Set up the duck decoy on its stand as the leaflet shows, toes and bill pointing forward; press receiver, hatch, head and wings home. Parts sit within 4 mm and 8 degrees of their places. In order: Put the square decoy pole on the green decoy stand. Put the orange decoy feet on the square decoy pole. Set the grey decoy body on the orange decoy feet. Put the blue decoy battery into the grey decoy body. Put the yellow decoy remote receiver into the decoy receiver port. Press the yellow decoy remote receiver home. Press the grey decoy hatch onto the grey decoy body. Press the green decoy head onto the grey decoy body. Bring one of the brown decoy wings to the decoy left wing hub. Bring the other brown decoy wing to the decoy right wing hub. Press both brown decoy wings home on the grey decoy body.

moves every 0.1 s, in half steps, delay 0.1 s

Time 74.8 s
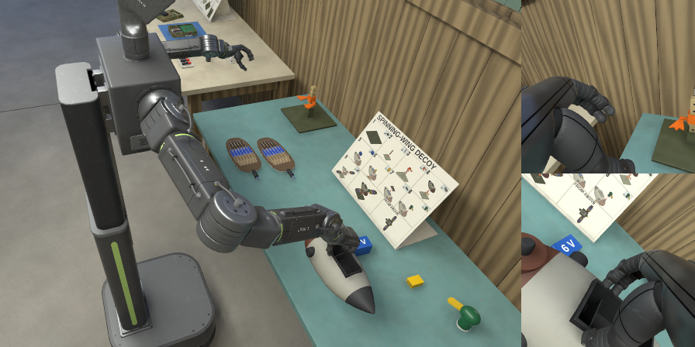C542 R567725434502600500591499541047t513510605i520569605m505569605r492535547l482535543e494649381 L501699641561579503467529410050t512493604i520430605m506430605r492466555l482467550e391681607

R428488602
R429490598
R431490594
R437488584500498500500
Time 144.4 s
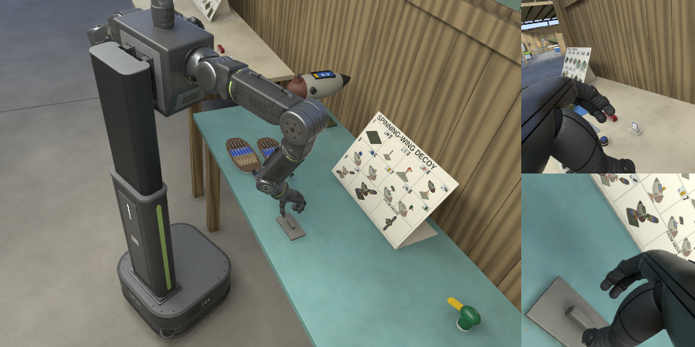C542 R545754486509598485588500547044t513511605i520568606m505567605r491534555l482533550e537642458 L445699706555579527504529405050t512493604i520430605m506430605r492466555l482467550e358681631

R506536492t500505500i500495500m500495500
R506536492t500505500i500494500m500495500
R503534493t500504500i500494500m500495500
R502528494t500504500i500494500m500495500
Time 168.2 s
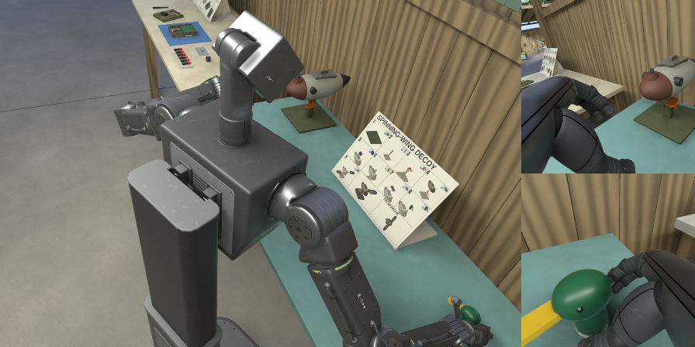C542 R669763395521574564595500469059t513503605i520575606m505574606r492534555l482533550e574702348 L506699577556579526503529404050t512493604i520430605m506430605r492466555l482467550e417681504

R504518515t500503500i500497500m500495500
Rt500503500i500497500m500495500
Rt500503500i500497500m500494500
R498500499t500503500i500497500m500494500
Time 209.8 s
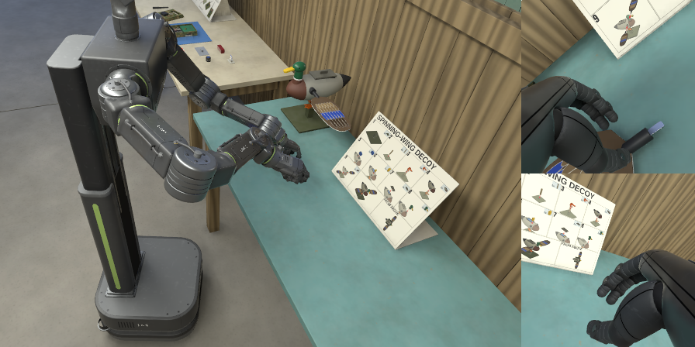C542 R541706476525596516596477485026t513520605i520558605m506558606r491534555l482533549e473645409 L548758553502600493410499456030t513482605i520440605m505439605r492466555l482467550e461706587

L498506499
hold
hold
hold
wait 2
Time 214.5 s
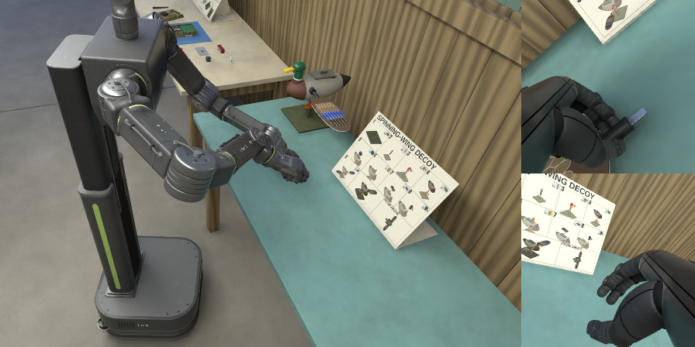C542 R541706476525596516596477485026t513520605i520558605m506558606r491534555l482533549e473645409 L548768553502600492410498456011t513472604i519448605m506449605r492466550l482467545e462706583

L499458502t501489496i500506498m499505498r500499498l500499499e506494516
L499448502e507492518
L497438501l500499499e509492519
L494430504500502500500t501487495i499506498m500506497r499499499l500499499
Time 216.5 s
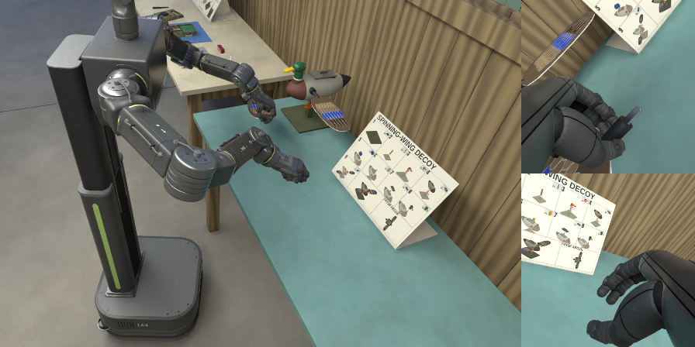C542 R541706476525596516596477485026t513520605i520558605m506558606r491534555l482533549e473645409 L519727586499600492400499494011t512472604i519448605m505448605r491464547l482465543e434686635

L463480541499510502500
L470480533500508500500t501484495
L475484526
L482488516
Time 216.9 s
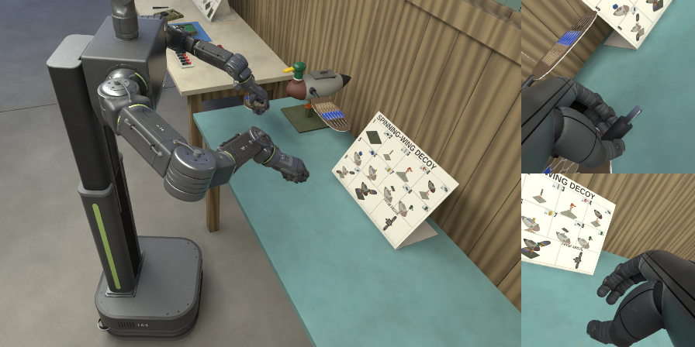C542 R541706476525596516596477485026t513520605i520558605m506558606r491534555l482533549e473645409 L512724593498600492400498500011t512472604i519448605m505448605r491464547l482465543e428675642

hold
hold
L497498501
hold
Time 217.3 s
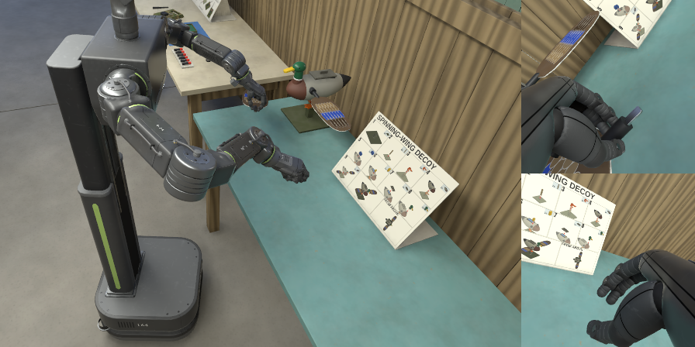C542 R541706476525596516596477485026t513520605i520558605m506558606r491534555l482533549e473645409 L511723594498600492400498501011t512472604i519449605m505448605r491464547l482465543e427673643

hold
B502502504
B507507515
B514514531
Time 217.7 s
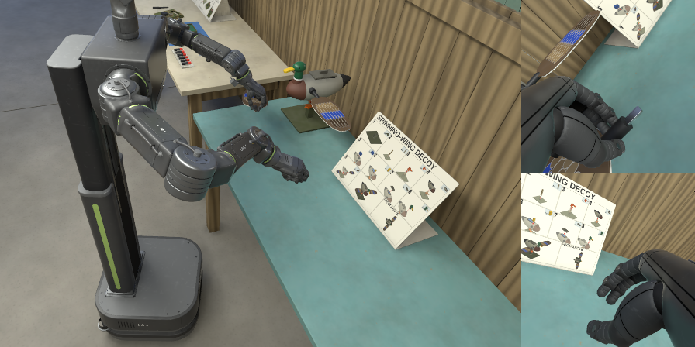C542 R541706478525595516596477486026t513520605i520558605m506558606r491534555l482533549e476645412 L510722596498600492400498500011t512472604i519449605m505448605r491464547l482465543e426673645

B520520546
B524526558
B527530565
B529531568
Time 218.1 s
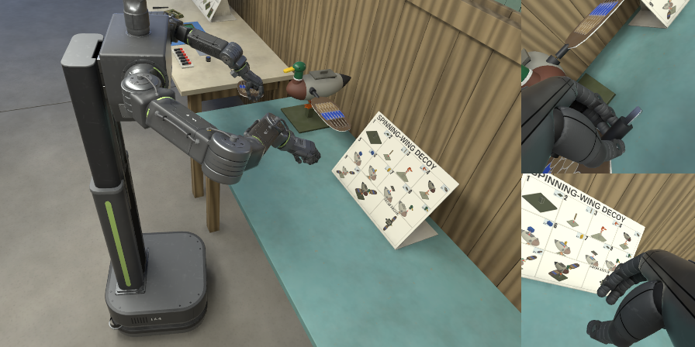C542 R556706509522596520597477501026t513520605i520558605m506558606r491534555l482533549e503645437 L507723621499600492401498485011t512472604i519449605m505448605r491464547l482465543e414673658

B528529566
B524526559
B520521548
B515515534
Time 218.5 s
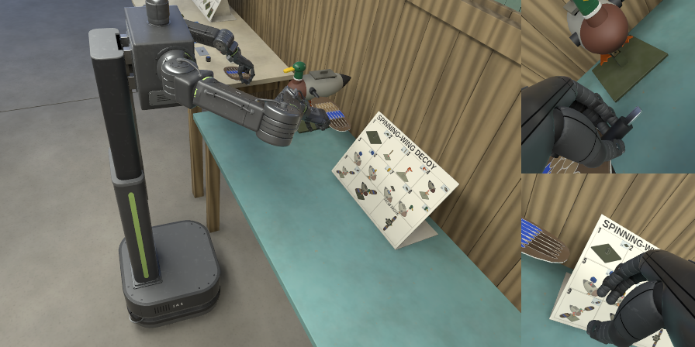C542 R565706552518596523595477519026t513520605i520558605m506558606r491534555l482533549e526645468 L497723653501600492406498466011t512472604i519449605m505448605r491464547l482465543e399673670

B508508518
hold
hold
hold
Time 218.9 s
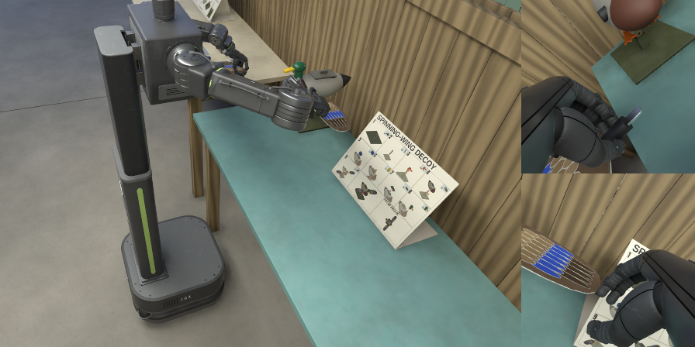C542 R566706562517596524594477524026t513520605i520558605m506558606r491534555l482533549e530645473 L493723660501600492408498462011t512472604i519449605m505448605r491464547l482465543e397673671

L500500500
hold
hold
hold
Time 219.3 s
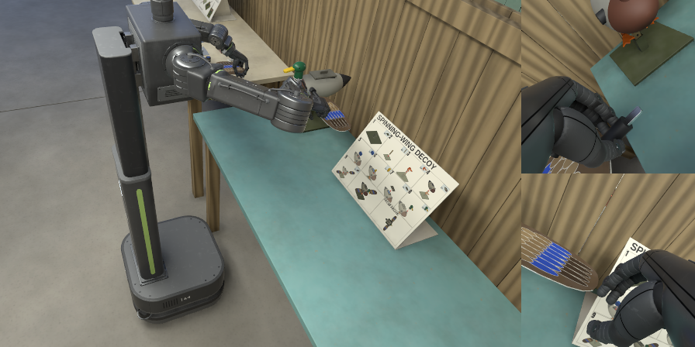C542 R566706562517596524594477524026t513520605i520558605m506558606r491534555l482533549e530645474 L493723659501600492408498462011t512472604i519449605m505448605r491464547l482465543e397673671

hold
hold
hold
hold
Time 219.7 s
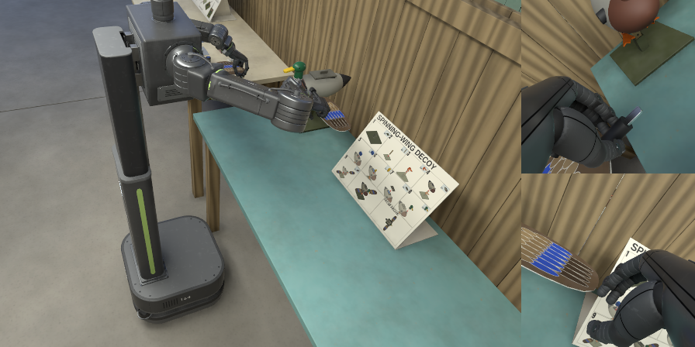C542 R566706562517596524594477524026t513520605i520558605m506558606r491534555l482533549e530645474 L493723659501600492408498462011t512472604i519449605m505448605r491464547l482465543e397673671

L500498500
L507498503
L519498506
L532496512502500501500
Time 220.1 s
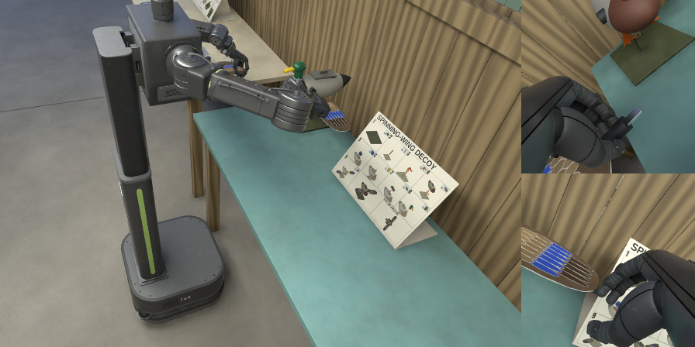C542 R566706562517596524594477524026t513520605i520558605m506558606r491534555l482533549e530645474 L494723660501600492408498462011t512472604i519449605m505448605r491464547l482465543e398675671

L543496516504500502500
L551496522
L560494528506502501500
L566492533508502501500
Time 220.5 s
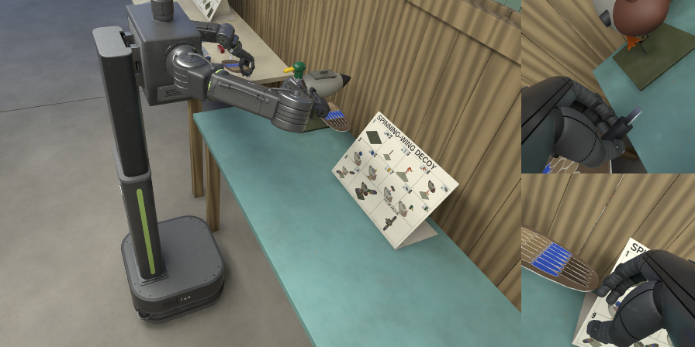C542 R566706562517596524594477524026t513520605i520558605m506558606r491534555l482533549e530645474 L502723663500600493407497462011t512472604i519449605m505448605r491464547l482465543e407681670

L573492538508502501500
L576492540508500501500
L576492540508500501500
L577490538509500500500
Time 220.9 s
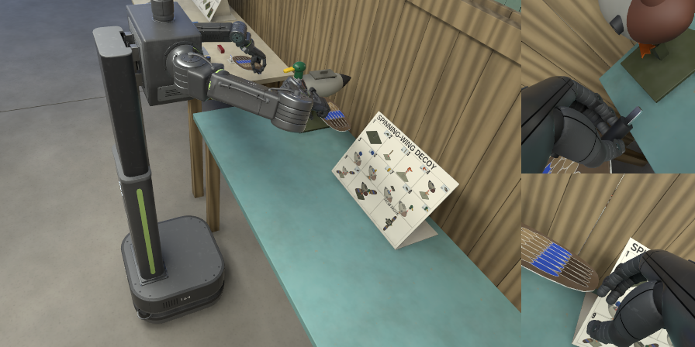C542 R566706562517596524594477524026t513520605i520558605m506558606r491534555l482533549e530645474 L516722671498600497407497463011t512472604i519449605m505448605r491464547l482465543e421685668

L577492538509500500500
L580492537509502500500
L581494535508502501500
L582494531508502501500t501485494m500510495
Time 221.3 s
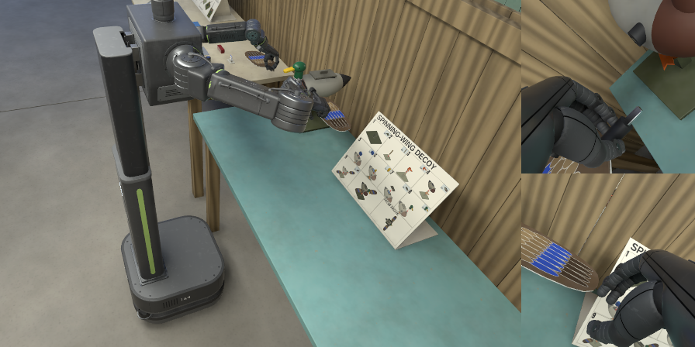C542 R566706562517596524594477524026t513520605i520558605m506558606r491534555l482533549e530645474 L530721678497600502407498464011t512472604i519449605m505448605r491464547l482465543e437685665

L583496525510500502500
L579498515511500500500
L573502503511500500500
L559504491509500500500
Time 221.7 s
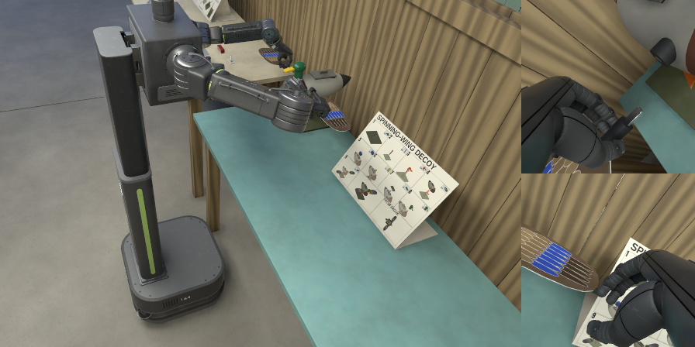C542 R566706562517596524594477524026t513520605i520558605m506558606r491534555l482533549e530645474 L545720682495600506407498464010t512472604i519449605m506449605r491464547l482465543e453682660

L546506481506500501500
L530506476504500500500
L518506479t502489496i500503499m499504499
L508504486
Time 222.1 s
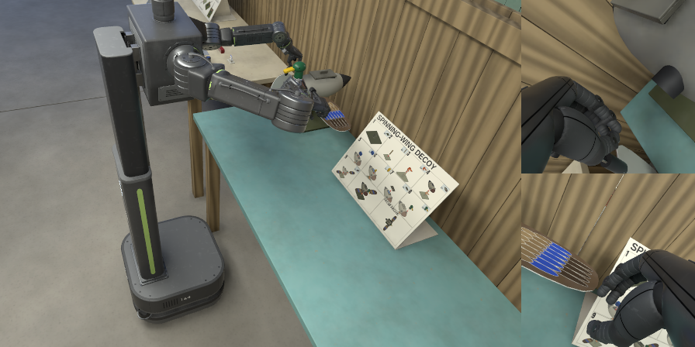C542 R566706562517596524594477524026t513520605i520558605m506558606r491534555l482533549e530645474 L554722679495599509407498465000t512462601i518455603m505455602r491464547l482465543e460681656

L503504493t500506504i501499502m500499504r500502509l501502507
Lt500505504i501500502m500500503
Lt500503503i501501501m500502502
Lt500498501i500505500m500504500l500500502
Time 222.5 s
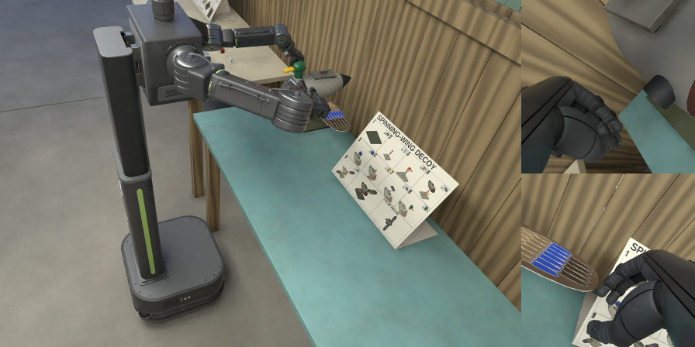C542 R566706562517596524594477524026t513520605i520558605m506558606r491534555l482533549e530645473 L555723678495599510407499464000t513466604i520454605m505454605r492466554l482467549e460681655

Lt501494498i499503499m500503498
Lt501487495i498507498m500507497r500500498l500500498
Lt502483493i498508497m499508496
Lt501494498i500504499m500504499r500500497l501500498
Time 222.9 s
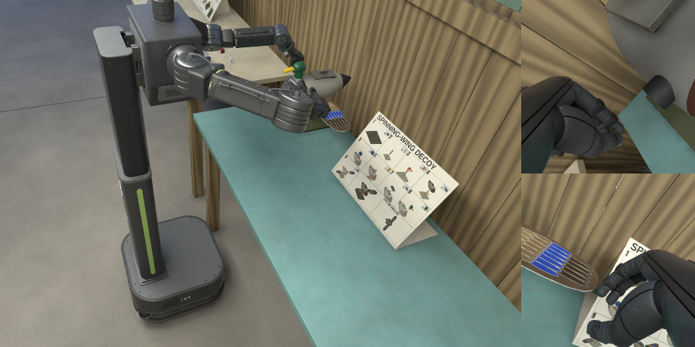C542 R566706562517596524594477524026t513520605i520558605m506558606r491534555l482533549e530645474 L555723678495599510407499464000t513463604i519457605m506458605r492466554l482467549e460681655

Lt500498499i500502499m500502499r500500498l501500498
Lr500500498
Lt500497499r500500498
Lt500496499r500499498l500499499
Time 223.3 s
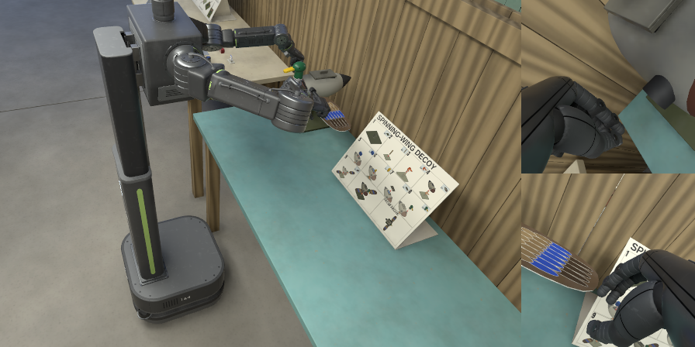C542 R566706562517596524594477524026t513520605i520558605m506558606r491534555l482533549e530645474 L555723678495599510407499464000t513464604i520457605m506458605r492466552l483467547e460681655

Lr500499499
hold
hold
hold
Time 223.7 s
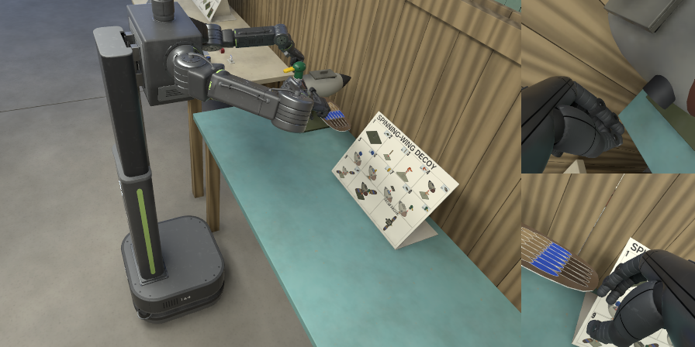C542 R566706562517596524594477524026t513520605i520558605m506558606r491534555l482533549e530645474 L555723678495599510407499464000t513464604i520457605m506458605r492466551l482466546e460681655

Lm499501499
hold
B499501500
Lm500502500 B494504500
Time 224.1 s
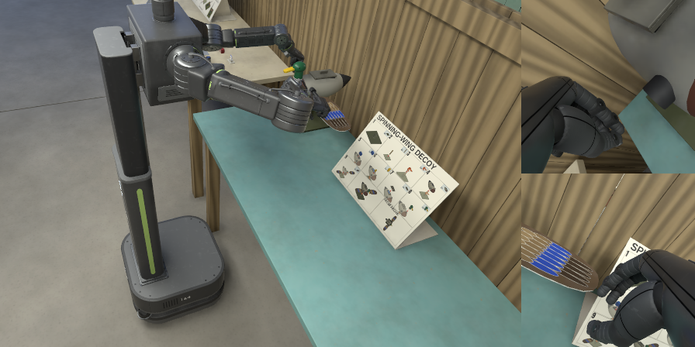C542 R566706562517596524594477524026t513520605i520558605m506558606r491534555l482533549e530645474 L555723678495599510407499464000t513464604i520457605m505457605r492466551l482466546e460681655

B486510500
Lm500502499 B478518500
B470524499
Lm500502499 B463529499
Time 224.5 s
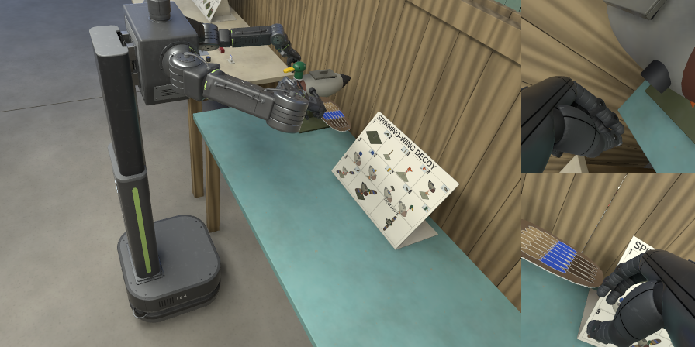C542 R558706563517596524595478524026t513520605i520558605m506558606r491534555l482533549e518645476 L547723680495599510407499464000t513463604i520457605m505458605r492466551l482466546e448682658

B458533500
B453537500
B450539499
B448540499
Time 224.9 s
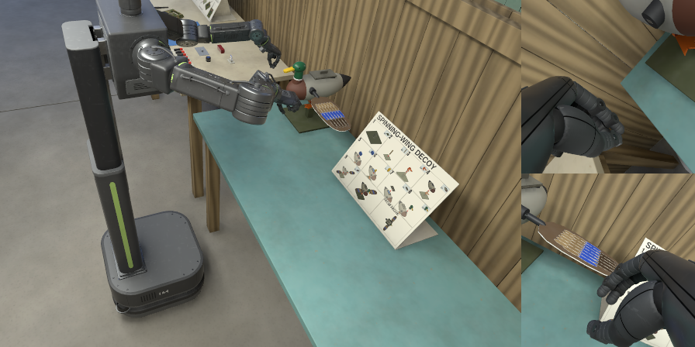C542 R534706570517596524594477524026t513520605i520558605m506558606r491534555l482533549e493645482 L522723686495599510406499465000t513463604i520457605m505458605r492466551l482466546e424682664

B448541499
B449540499
B452537500
B456534500
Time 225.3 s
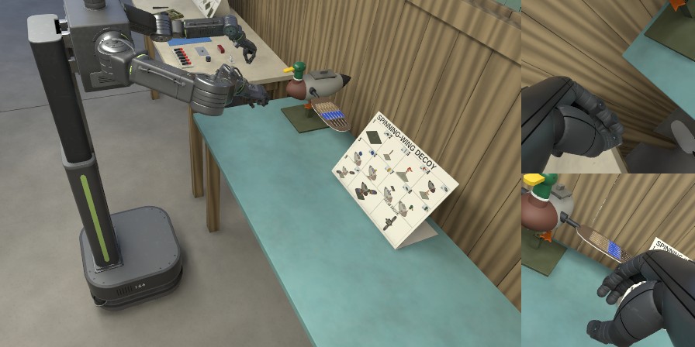C542 R505705576517596524594477523026t513520605i520558605m506558606r491534555l482533549e466645489 L494722693495599510406499465000t513463604i520457605m505458605r492466551l482466546e397681671

B462530499
B468525499
B475519500
B484513500
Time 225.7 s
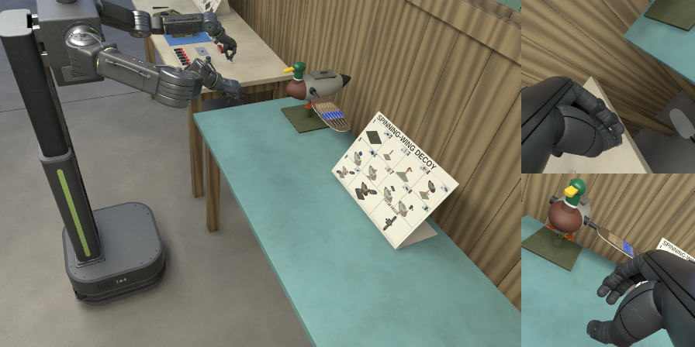C542 R486705581517596524595477523026t513520605i520558605m506558606r491534555l482533549e448645493 L475722698495599510406499465000t513463604i520457605m505458605r492466551l482466546e380681675

B493507500
hold
hold
hold
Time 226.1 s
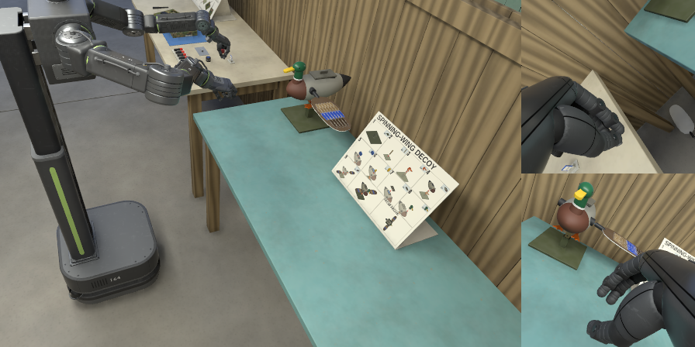C542 R483706583517596524595477523026t513520605i520558605m506558606r491534555l482533549e446645494 L472723699495599510406499465000t513463604i520457605m505458605r492466551l482466546e377681676

hold
hold
hold
hold
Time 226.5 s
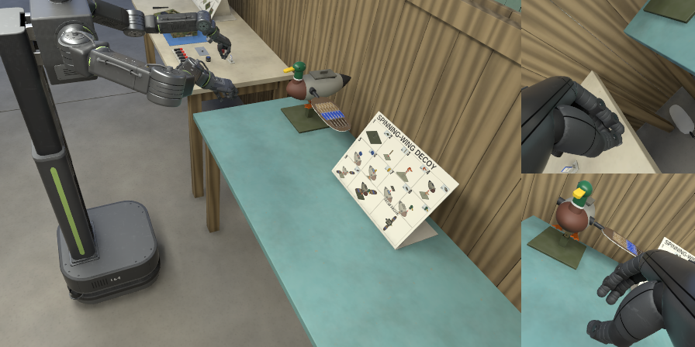C542 R482706582517596524595477523026t513520605i520558605m506558606r491534555l482533549e445645494 L471722698495599510406499465000t513463604i520457605m505458605r492466551l482466546e377681676

hold
hold
hold
hold
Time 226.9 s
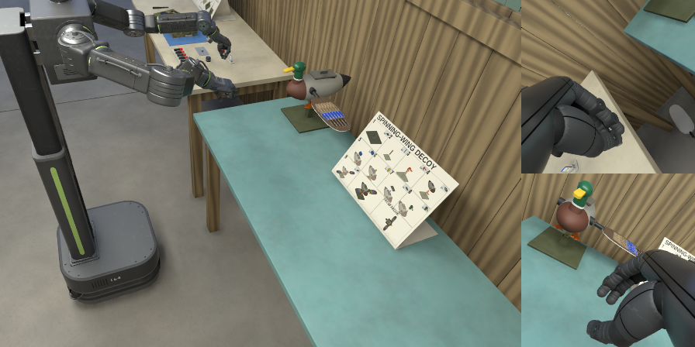C542 R483706582517596524595477523026t513520605i520558605m506558606r491534555l482533549e445645494 L472723698495599510406499465000t513463604i520457605m505458605r492466551l482466546e377681676

R486506481
R477516462
R466526437498502499500
R458532421
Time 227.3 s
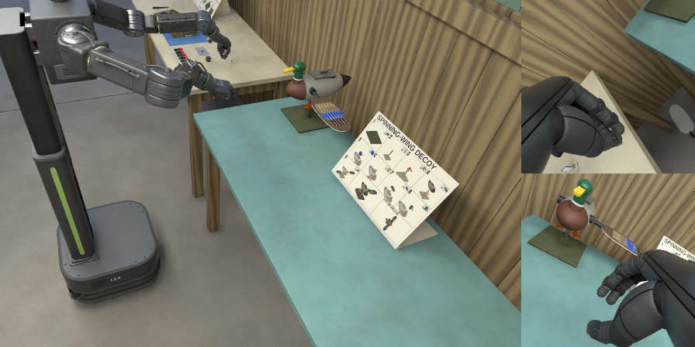C542 R480708578517596524595477523026t513520605i520558605m506558606r491534555l482533549e442646489 L472723699495599510406499465000t513463604i520457605m505458605r492466551l482466546e377681676

R449536406497504497500
R445540400
R442542397497504497500
R442544397
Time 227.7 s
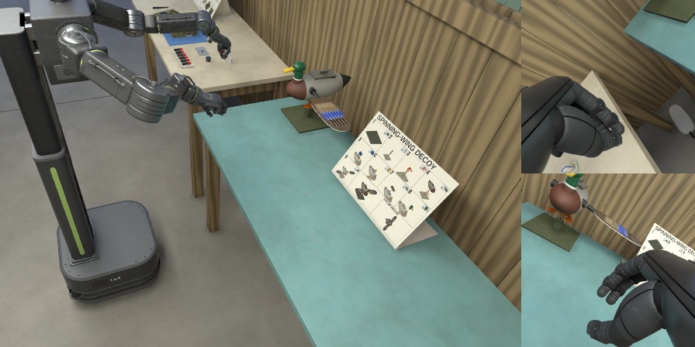C542 R472714561519596522595476522026t513520605i520558605m506558606r491534555l482533549e431649474 L472723698495599510406499465000t513463604i520457605m505458605r492466551l482466546e377681676

R444544397496502498500
R445542400496502498500
R449536410496504498500
R457532424
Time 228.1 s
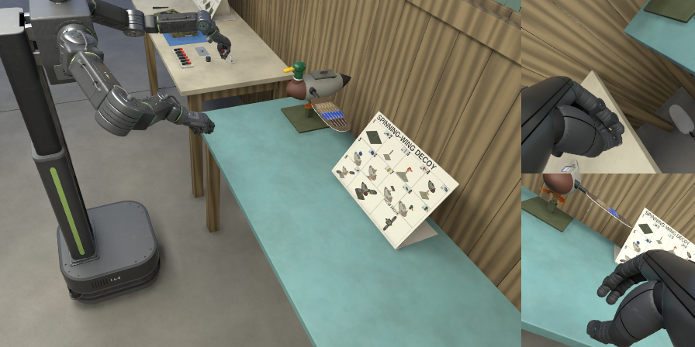C542 R462722542521596520595475521026t513520605i520558605m506558606r491534555l482533549e416649463 L472722698495599510406499465000t513463604i520457605m505458605r492466551l482466546e377681676

R466526442
R473520456
R483510473
hold
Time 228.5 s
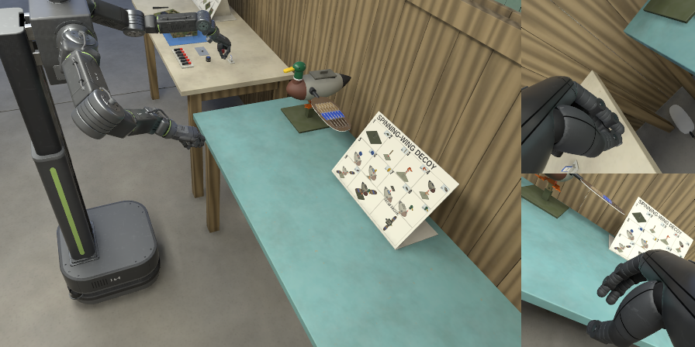C542 R456727532522596519595475520026t513520605i520558605m506558606r491534555l482533549e409647459 L472723698495599510406499465000t513463604i520457605m505458605r492466551l482466546e377681676

hold
hold
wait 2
R499498502
R498500504
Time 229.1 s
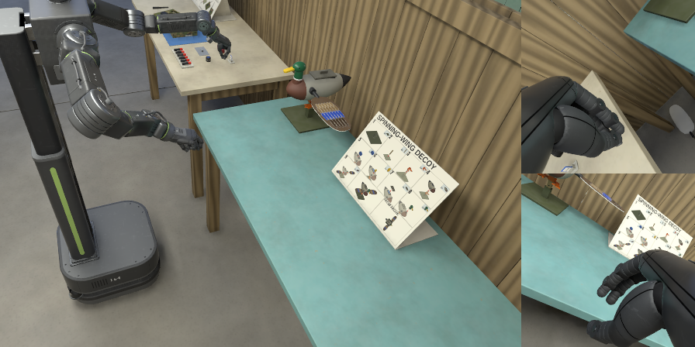C542 R456727531521596519595475520026t513520605i520558605m506558606r491534555l482533549e408647459 L472723698495599510406499465000t513463604i520457605m505458605r492466551l482466546e377681676

hold
hold
R497498501
hold
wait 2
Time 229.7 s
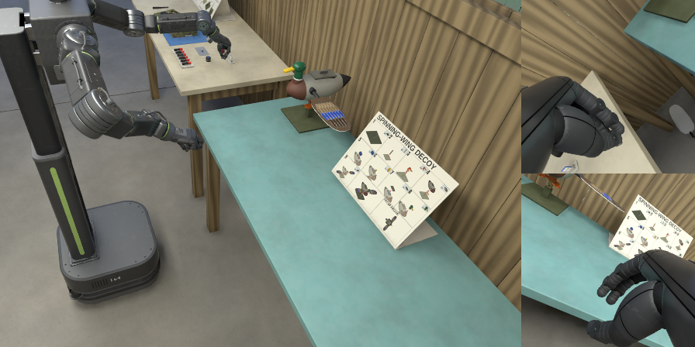C542 R456727531521596519595475520026t513520605i520558605m506558606r491534555l482533549e409647459 L472723698495599510406499465000t513463604i520457605m505458605r492466551l482466546e377681676

L493506497498500499500
L485518494494498498500
L473530493489494495500e475534491
L459542493486490492500e462550488
L446552494484488491500e446562483
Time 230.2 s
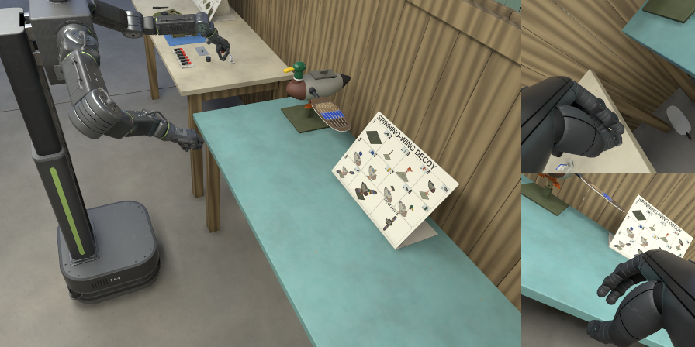C542 R456727531521596519595475520026t513520605i520558605m506558606r491534555l482533549e409647459 L469726697497600506407499463000t513463604i520457605m505458605r492466551l482466546e373687675

L428560501482482490500e431568483
L409564513482476490500e414572478
L387562529485470489500e396572472
L363558545490466489500e381566468
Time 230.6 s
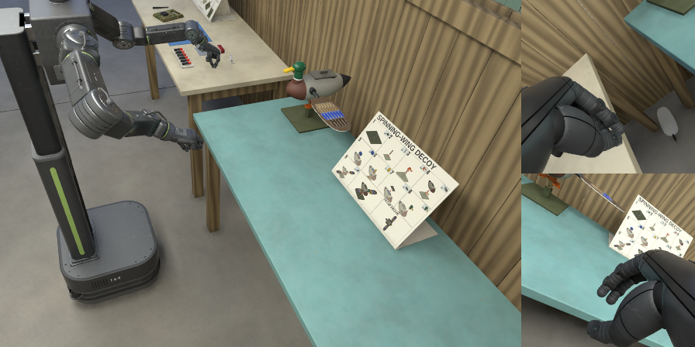C542 R456727531521596519595475520026t513520605i520558605m506558606r491534555l482533549e409647459 L456737697503600495412500452000t513463604i520457605m505458605r492466551l482466546e358700672

L338550561496460489500e365558463
L314538576501456492500e354546460
L292520586509454495500e346530459
L276500590517454501500e343512456
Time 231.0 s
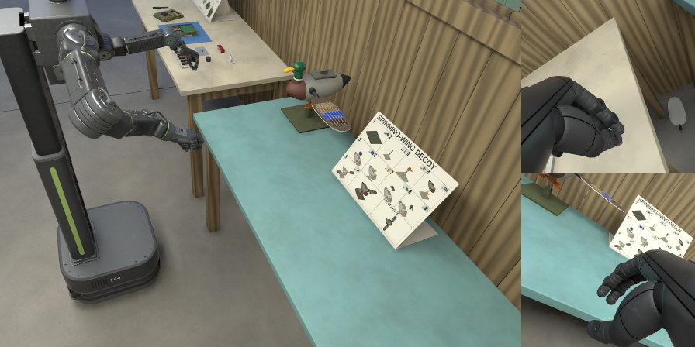C542 R456727531521596519595475520026t513520605i520558605m506558606r491534555l482533549e409647459 L426745709512599494427505432000t513463604i520457605m505458605r492466551l482466546e331708665

L262490586519456506500e346496453
L243500574513462516500e353486443
L226508558505468524500e362476436
L222502543502472529500e373466432
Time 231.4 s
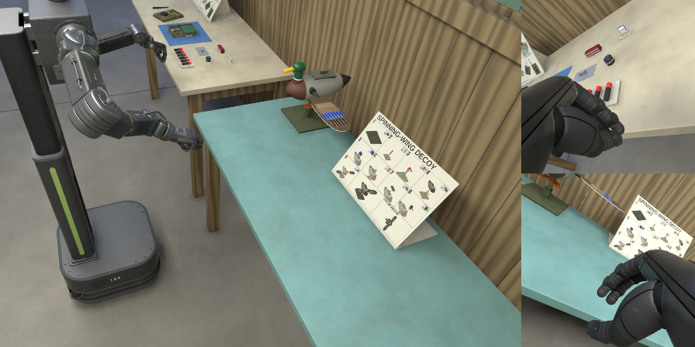C542 R456727532521596519595475520026t513520605i520558605m506558606r491534555l482533549e409647459 L382745724507600505446509416000t513463604i520457605m505458605r492466551l482466546e304707654

L234484530502476531500e386456435
L260466520504478532500e400450444
L294454513506482531500e418448453
L331450507506486527500e434452461
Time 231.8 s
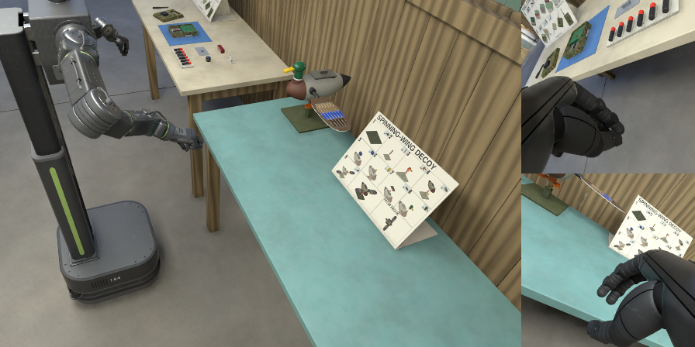C542 R456727532522596519595475520026t513520605i520558605m506558606r491534555l482533549e409647459 L335742729489599507458502409000t513463604i520457605m505458605r492466551l482466546e284698644

L369454504506490520500
L411466503504494515500
L452480501
L480492500
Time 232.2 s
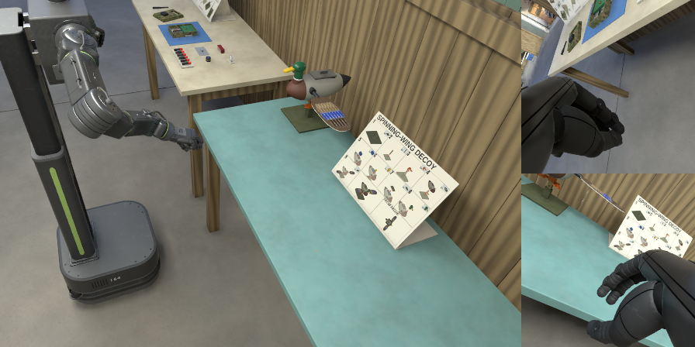C542 R456727531522596519595475520026t513520605i520558605m506558606r491534555l482533549e409647459 L313734730477597510463501407000t513463604i520457605m505458605r492466551l482466546e277692639

hold
hold
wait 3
L503502499
hold
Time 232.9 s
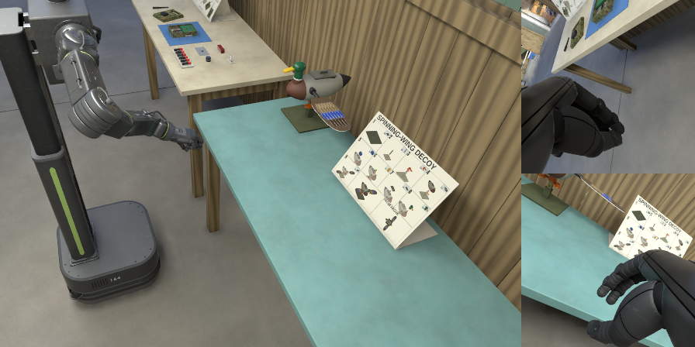C542 R456727531522596519595475520026t513520605i520558605m506558606r491534555l482533549e409647459 L311733730476597510464500407000t513463604i520457605m505458605r492466551l482466546e277692639

hold
hold
hold
R500502500 L500502500
R500508500e500510500 L500508500e501510503
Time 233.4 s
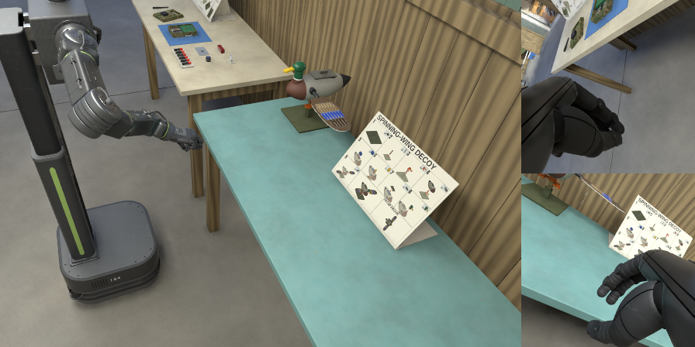C542 R456727531522596519595475520026t513520605i520558605m506558606r491534555l482533549e409647459 L312734730476597510464500407000t513463604i520457605m505458605r492466551l482466546e277692639

R500516500e498518499 L500516500e499518502
R500524500e498526499 L500524500e499526502
R498530499e498532499 L500530500e500532500
R500538500e500540500 L500538500e502540501
